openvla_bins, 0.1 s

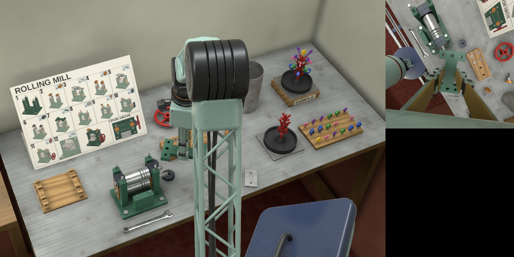R -27 66 1870, -4 67 74, 15 -73 66, 35. Base. Camera 1611, 4 -67 -74

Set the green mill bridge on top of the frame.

113 127 117 129 117 117 37 128 128 128
